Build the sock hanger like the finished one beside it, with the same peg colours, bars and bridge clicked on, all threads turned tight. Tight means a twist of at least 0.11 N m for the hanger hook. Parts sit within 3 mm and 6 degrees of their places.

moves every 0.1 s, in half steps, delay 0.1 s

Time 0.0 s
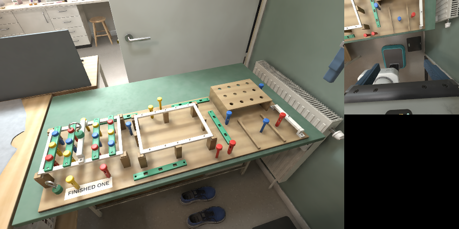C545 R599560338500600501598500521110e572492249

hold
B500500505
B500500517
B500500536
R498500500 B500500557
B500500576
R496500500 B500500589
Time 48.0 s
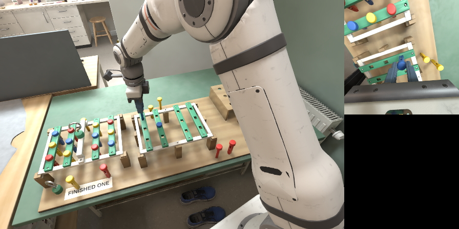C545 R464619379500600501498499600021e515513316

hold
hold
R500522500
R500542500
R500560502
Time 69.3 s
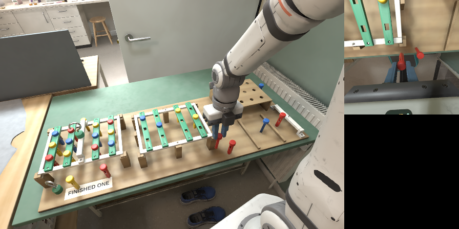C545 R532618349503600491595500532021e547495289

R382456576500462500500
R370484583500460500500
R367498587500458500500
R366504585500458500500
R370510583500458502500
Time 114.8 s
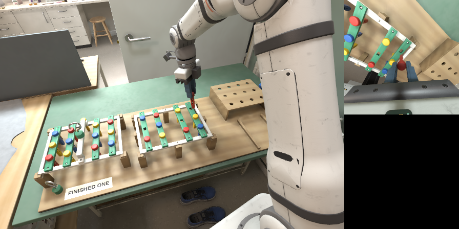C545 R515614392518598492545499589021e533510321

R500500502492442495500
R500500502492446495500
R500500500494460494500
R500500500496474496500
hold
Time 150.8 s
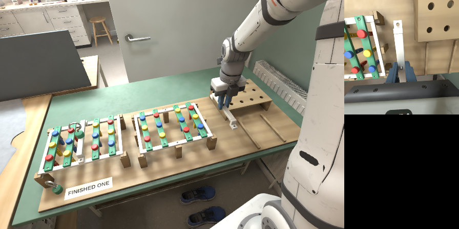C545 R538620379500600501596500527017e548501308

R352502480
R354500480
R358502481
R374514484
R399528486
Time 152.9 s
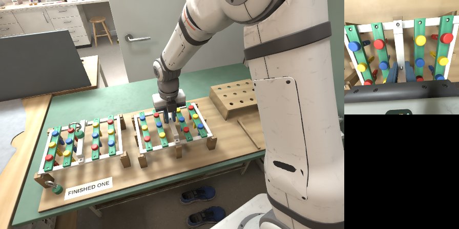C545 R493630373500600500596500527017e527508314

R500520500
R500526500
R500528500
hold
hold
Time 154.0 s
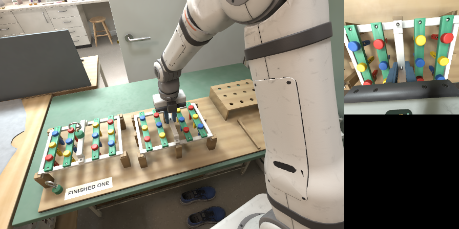C545 R493630373499600500596501527025e527508314

hold
hold
R500488500
R498472498500500500516
R485444489500498500500
R466426479500494500500
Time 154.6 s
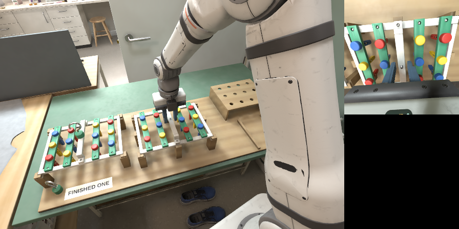C545 R493627373499600499596501527028e528506311

R435434463502490500500
R410460449500484500500
R389486437500480500500
R378496432500478500500
R374500428500478500500
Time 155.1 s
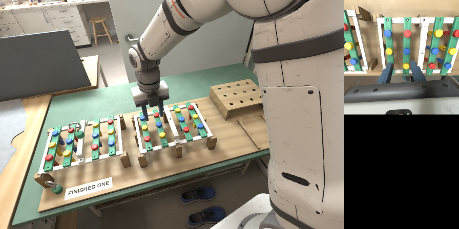C545 R473615361500600500592500538044e521504302

R374500426500478500500
R374502426500478502500
R374504428500478502500
R374514428498478502500
R374526428498478500500
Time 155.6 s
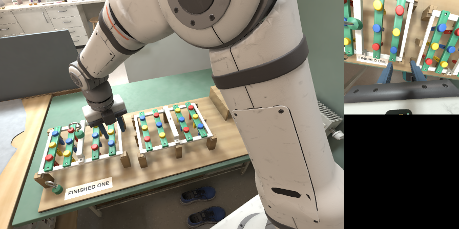C545 R441616342500600500583500555044e505510298

R374536428500478502500
R374540428500478502500
R374542430500480502500
R378542432500480502500
R395542440500482502500
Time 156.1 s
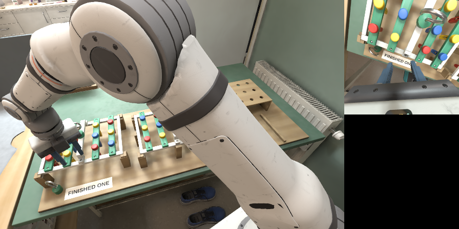C545 R409625324500600500572500570044e484525293

R418536452500486502500
R448526472500490502500
R473516486
R492506497
hold
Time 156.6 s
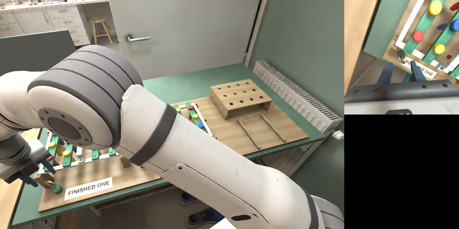C545 R394632315499600501565500576044e475534291

hold
hold
R500494500498496500500
R500490500500488500500
R500488500500472500500
R500492500500452500500
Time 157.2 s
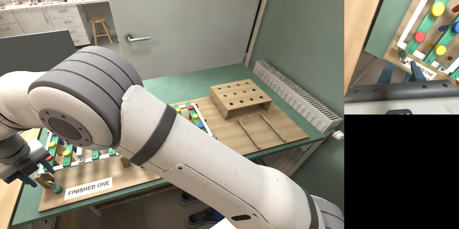C545 R394631315499600500560500580044e476533291

R500496500500432500500
R500498500500416500500
R500498500500408500500
R500500500500404500500
R500500500500404500500
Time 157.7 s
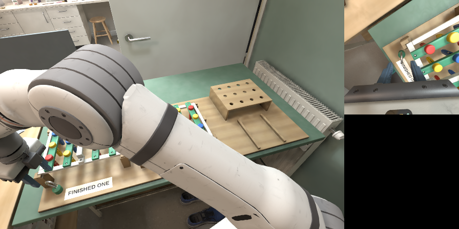C545 R394630315499600500499500600044e476533291

R500500500500402500500
R500498500500402500500
R502500500500404500500
R500500500500404500500
R500500500500404500500
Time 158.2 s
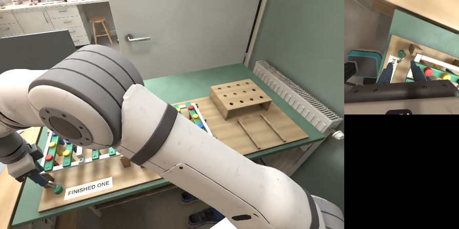C545 R394630315499600500425500566044e476533291

R500502500500404500500
R500504500500404500500
R500504500500402502500
R500504500500402502500
R502504500500404500500
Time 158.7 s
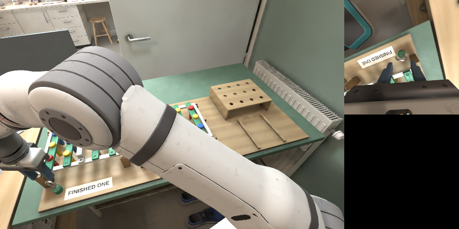C545 R394631315499600500401499487044e475534291

R502504500500408500500
R500504500500422500500
R500502500500438500500
R500502500500460500500
R500502498500478500500
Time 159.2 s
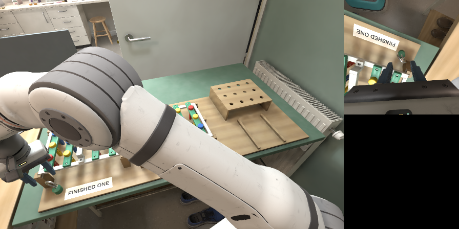C545 R394631315500600500431500428044e475534291

hold
R500500500500498500500
hold
hold
hold
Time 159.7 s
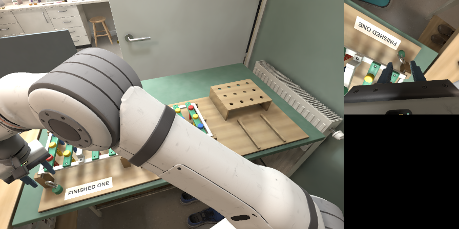C545 R394632315500600500435500424044e475534291

R502508500
R502520500
R502546500
R500566500
R500580498
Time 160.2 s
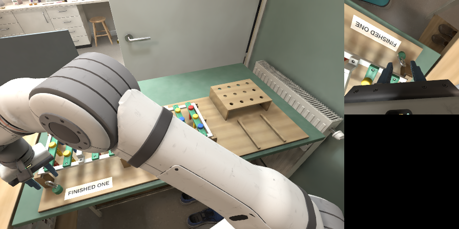C545 R394640315500600500435500424044e473538292

R500578500
R502558500
R502534500500502502477
R500512500
hold
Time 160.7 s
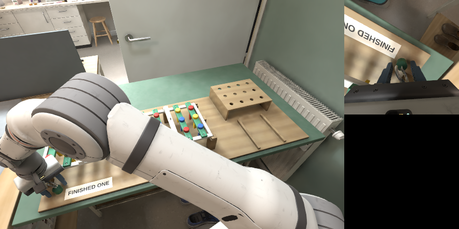C545 R394652315499600500435499424042e469543293

hold
hold
hold
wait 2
R500488500
R500470500
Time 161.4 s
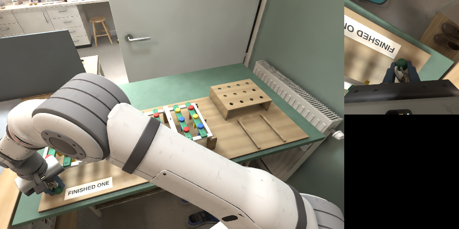C545 R394652315499600500435499424027e470543293

R500438500
R504410500500502500500
R517390507500512500500
R534386519500524498500
R563386537500548498500
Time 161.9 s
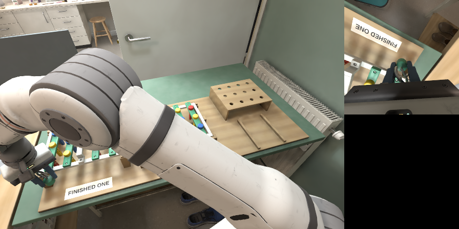C545 R397630317499600500429499430027e478531292

R588392551500568498500
R611412561500586500500
R622440568500594500500
R626472572500598498500
R628492574500598498500
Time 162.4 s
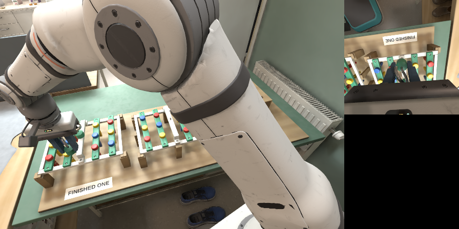C545 R424611332498600500400498494027e499512295

R628500574500600498500
R628502572500600498500
R626502572500598498500
R626504572502598498500
R626512574502598498500
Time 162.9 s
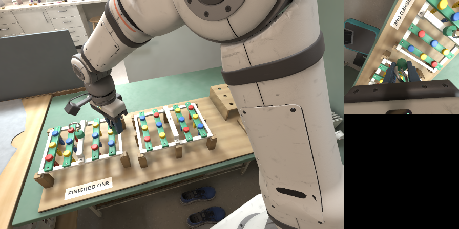C545 R456612350499600500431499572027e517505299

R626522574500600498500
R626530572500598500500
R622532570500594500500
R607532560502582498500
R584530549500566498500
